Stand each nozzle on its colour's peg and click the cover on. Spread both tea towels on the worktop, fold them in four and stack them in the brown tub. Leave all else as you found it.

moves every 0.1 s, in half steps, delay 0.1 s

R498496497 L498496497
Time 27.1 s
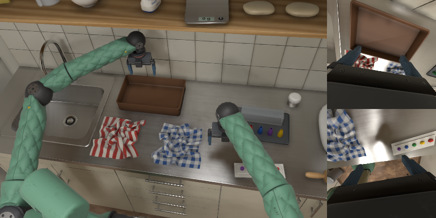C552 R537789423500600500599500488110e567730300 L444784531500600500599500488110e333746471

B499498500
B498493499
B496485498
B494478496
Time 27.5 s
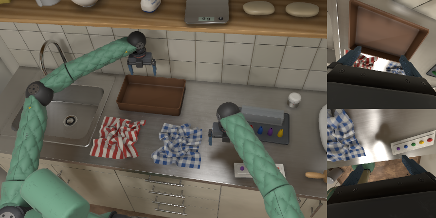C552 R539788422500600500599500488110e570730298 L447784530500600500599500488110e336746470

B492471495
B490465494
B488460494
B487455493
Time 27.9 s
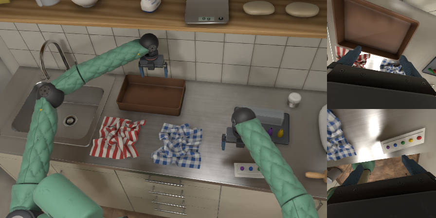C552 R557789413500600500599500486110e583730290 L467784522500600500599500486110e352746466

B486452492
B485450491
B486450491
B486452492
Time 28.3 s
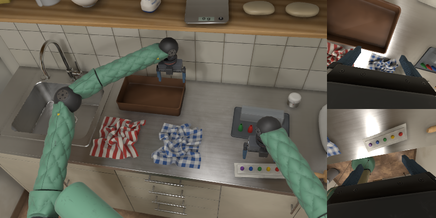C552 R576789401500600500599500484110e601730277 L488784513500600500599500484110e374746458

B487455492
B488458493
B490462494
B491468495
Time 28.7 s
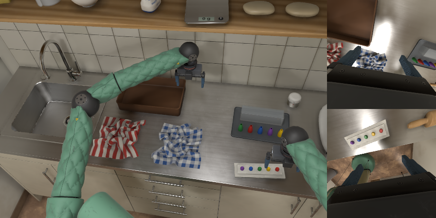C552 R596789390500600500598500482110e617730266 L510784503500600500598500482110e393746451

B493475495
B495483497
B497490498
hold
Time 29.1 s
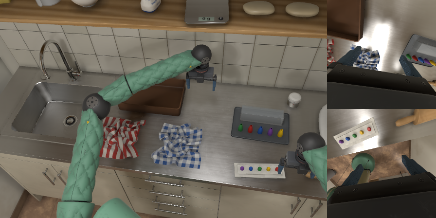C552 R602789386500600500598500481110e624730261 L518784500500600500598500481110e402746448

hold
R499498499
hold
hold
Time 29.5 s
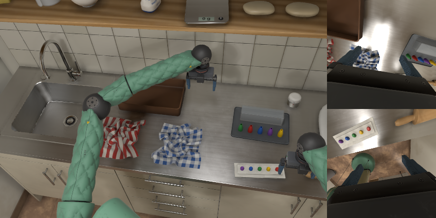C552 R602789386500600500598500481110e624730261 L518784500500600500598500481110e403746448

hold
hold
hold
hold
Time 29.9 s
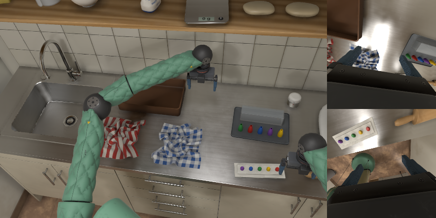C552 R602789386500600500598500481110e624730261 L518784500500600500598500481110e403746448

R497498497 L497498497
Re509500513 Le518504503
Re510494515 Le517500504
R499498499e512490516 Le514496504
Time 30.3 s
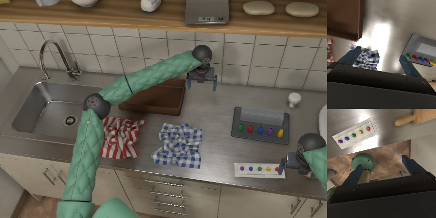C552 R602789386500600500598500481110e624729261 L518783500500600500598500481110e402745448

Re512488516 L496500498e514496504
Re512484516 Le514492506
Re515480516 Le514490506
Re515478516 Le514488506
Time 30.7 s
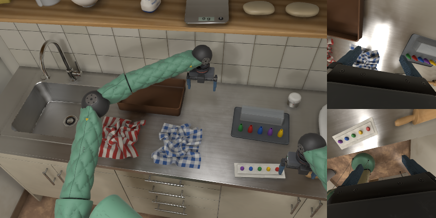C552 R602789386500600500598500481110e625724261 L518784500500600500598500481110e401742450

Re513478518 L497498497e514486506
Re513480518 Le514488506
Re514480519 Le514488506
Re514478519 Le514486506
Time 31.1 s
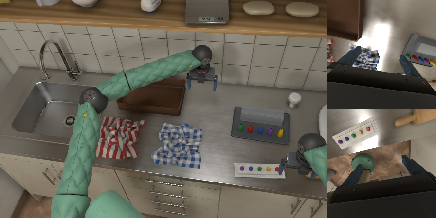C552 R602789386500600500598500481110e626718262 L518784500500600500598500481110e400737451

Re514478519 Le515484505
R497496497e514482519 L497496497e515488505
Re514484519 Le517490504
Re514488519 Le517492504
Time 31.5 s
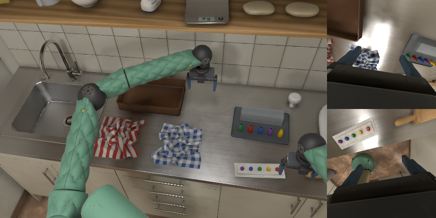C552 R603789386500600500598500481110e628711263 L518784500500600500598500481110e400733452

Re514496519 Le518496503
hold
R497494497e510506515 Le517502501
Re509506513
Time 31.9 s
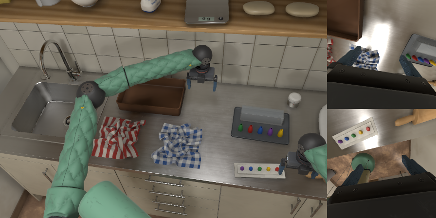C552 R602789386500600500598500481110e628709264 L518784500500600500598500481110e399731452

hold
hold
hold
hold
E501500
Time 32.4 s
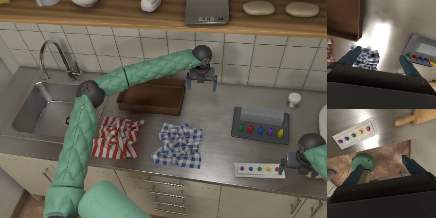C552 R602789386500600500598500481110e628708264 L518784500500600500598500481110e399730452

E516501
E543502
E571502
E585503
E575502
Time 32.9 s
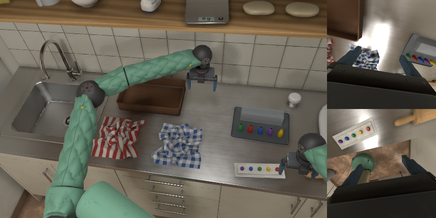C552 R602789386500600500598500481110e628708264 L518784500500600500598500481110e399730452

hold
hold
hold
hold
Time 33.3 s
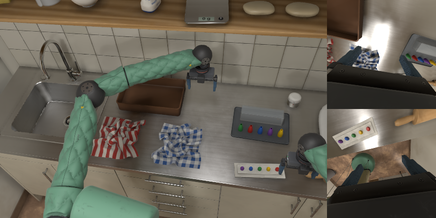C552 R602789386500600500598500481110e628708264 L518784500500600500598500481110e399730452

hold
hold
hold
R497518497500490500500
R497540497500478500500
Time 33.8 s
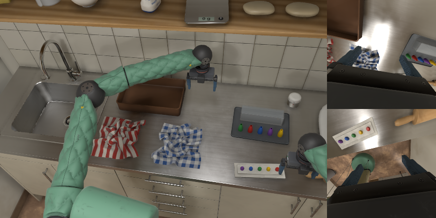C552 R602790386500600500599500483110e628708264 L518784500500600500598500481110e399730452

R497560499500466500500 L497496499
R497566499500462500500
R497570499500460500500
R498568501502460499496
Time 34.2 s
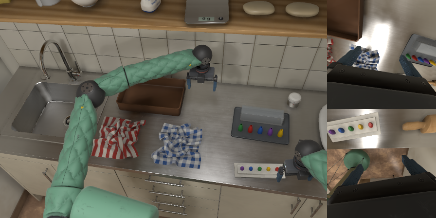C552 R602804386499600499600501509110e632715267 L518784500500600500598500481110e399730452

R496554518502460499500
R495540535500460500489
R496518544499470498500
R497504541499478498500
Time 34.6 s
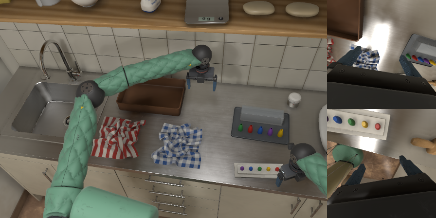C552 R602813392500600499594501535097e637730273 L518784500500600500598500481110e399730452

R496496537502484499500
R497494535502484499500
R497494533502486499492
R499494539500484500500
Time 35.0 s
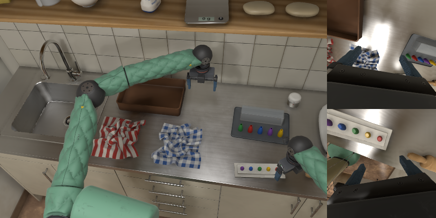C552 R602813400500600500589500545089e640752280 L518784500500600500598500481110e399730452

R498496543500482500500e496692567
R496498550499480498500e490658580
R493494553501478497492e486622581
R494492568501472497500e480612600
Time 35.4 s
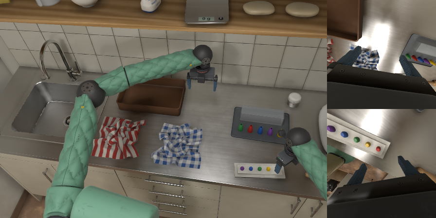C552 R602813411500600500582500557081e639781292 L518784500500600500598500481110e399730452

R494492585500466500492
R493492600500460500500
R494494604500460500492
R495494601501460497500
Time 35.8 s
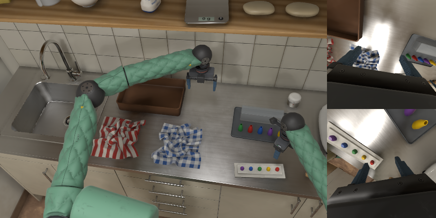C552 R601812430499600499564501577065e634798315 L518784500500600500598500481110e399730452

R494492599501460497492
R494490597502460499500
R493492596502462499494e474492600
R495494589502464499500e487462583
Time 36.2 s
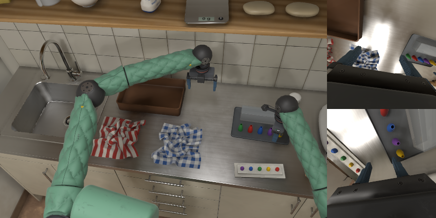C552 R599811453499600499537501593051e628801337 L518784500500600500598500481110e399730452

R498492579502468499500e493446570
R499494558502476499500e495454553
R499494532502486499500e495474534
R500496513e496490518
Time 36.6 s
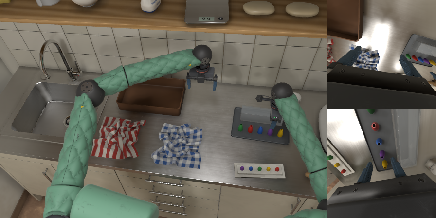C552 R599811464500600499522501597051e627792346 L518784500500600500598500481110e399730452

hold
R499498498502500499500
hold
hold
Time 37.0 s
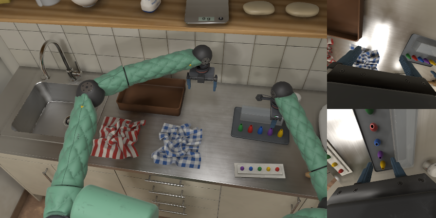C552 R599811465500600500522500598051e627791346 L518784500500600500598500481110e399730452

R499518496e501496502
R502548493e506492492
R503570490e502508489
R502580489500500500486e497524491
